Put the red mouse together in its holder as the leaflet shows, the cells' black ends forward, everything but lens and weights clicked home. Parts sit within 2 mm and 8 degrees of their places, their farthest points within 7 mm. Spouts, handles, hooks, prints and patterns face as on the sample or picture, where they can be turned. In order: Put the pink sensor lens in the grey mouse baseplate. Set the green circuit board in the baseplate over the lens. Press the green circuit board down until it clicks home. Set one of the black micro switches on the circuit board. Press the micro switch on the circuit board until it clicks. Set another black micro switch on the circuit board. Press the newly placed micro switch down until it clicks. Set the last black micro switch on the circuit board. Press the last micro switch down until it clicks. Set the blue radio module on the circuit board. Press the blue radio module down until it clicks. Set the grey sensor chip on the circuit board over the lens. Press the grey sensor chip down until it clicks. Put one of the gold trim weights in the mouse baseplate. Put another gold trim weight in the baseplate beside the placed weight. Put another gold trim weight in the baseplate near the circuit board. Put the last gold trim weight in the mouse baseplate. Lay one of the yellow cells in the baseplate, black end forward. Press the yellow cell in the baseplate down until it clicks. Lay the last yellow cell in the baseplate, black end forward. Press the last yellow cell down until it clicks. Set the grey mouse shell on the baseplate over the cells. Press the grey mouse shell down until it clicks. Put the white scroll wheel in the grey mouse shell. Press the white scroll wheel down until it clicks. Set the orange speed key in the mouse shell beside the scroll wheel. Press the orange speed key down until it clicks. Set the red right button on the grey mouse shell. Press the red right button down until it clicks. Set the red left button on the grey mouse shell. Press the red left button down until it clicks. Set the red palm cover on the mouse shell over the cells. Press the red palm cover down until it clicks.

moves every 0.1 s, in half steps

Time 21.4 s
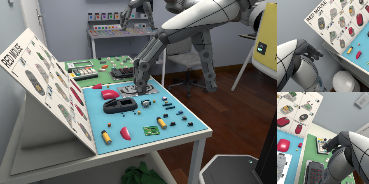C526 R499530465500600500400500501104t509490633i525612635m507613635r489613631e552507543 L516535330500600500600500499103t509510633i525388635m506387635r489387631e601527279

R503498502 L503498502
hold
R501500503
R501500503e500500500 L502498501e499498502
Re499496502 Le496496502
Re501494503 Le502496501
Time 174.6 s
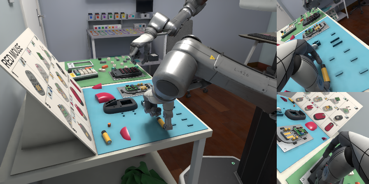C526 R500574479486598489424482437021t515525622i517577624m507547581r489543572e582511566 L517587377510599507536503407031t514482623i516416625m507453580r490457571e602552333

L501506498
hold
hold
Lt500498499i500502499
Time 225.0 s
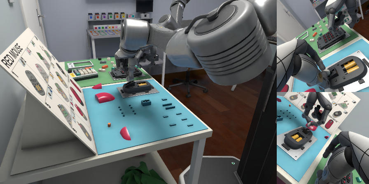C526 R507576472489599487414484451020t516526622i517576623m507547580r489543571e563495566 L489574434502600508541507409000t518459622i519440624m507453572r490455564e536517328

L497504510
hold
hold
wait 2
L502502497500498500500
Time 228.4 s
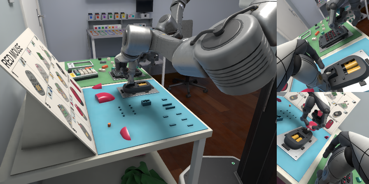C526 R507576472489599487414484451020t516526622i517576623m507547580r489543571e563495566 L488577435500599512545511412004t517464622i519434624m507453579r490457570e539522329

L501492503501502498500t499506500i499494500r500500501
L499488509t499509500i499491500
L496486514503502499500t498511500i498490500
L496486519504502498500t498512500i498489500
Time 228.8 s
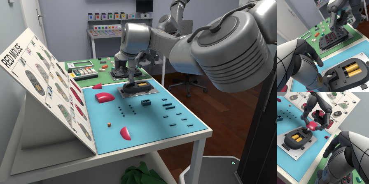C526 R507576472489599487414484451020t516526622i517576623m507547580r489543571e563495566 L488575437501599513544511411017t516473622i517425624m507453580r490457571e538521330

L495488520502504497500t498512503i499489503
L497490521502504497500t498510505i500489506
L496490523504504498500t497513510i500490509
L495494525504504498500t498509509i500495508
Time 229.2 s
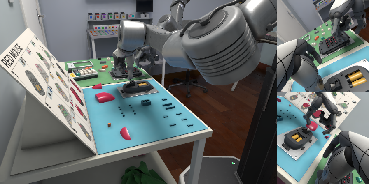C526 R507576472489599487414484451020t516526622i517576623m507547580r489543571e563495566 L487573442504599514542512410039t513487628i516410630m507453580r490457571e534519333

L494496522504504498500t499507505i500495505
L495496520502504497500t500501502
L498498511501502498500t500499500
Lt500500501
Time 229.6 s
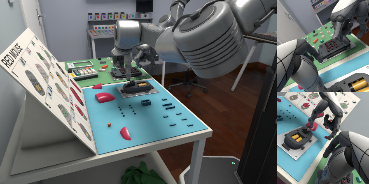C526 R507576472489599487414484451020t516526622i517576623m507547580r489543571e563495566 L485573446506599516540512409047t512492634i516406635m507453580r490457571e531517337

Lt500501500
hold
hold
hold
L501502498
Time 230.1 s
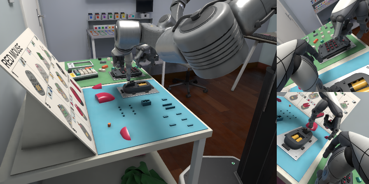C526 R507576472489599487414484451020t516526622i517576623m507547580r489543571e563495566 L486573446506599516540512409047t511493634i516405635m507453580r490457571e531518337

L502506497
L502510497
L502512497
L503514499
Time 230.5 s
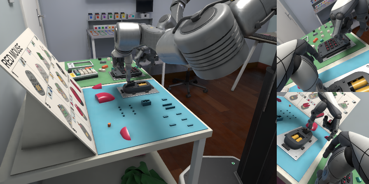C526 R507576472489599487414484451020t516526622i517576623m507547580r489543571e563495566 L485574446506599516540512409047t511493634i516405635m507453580r490457571e532518337

L503522499
L504528498
L504532498
Lt500499501
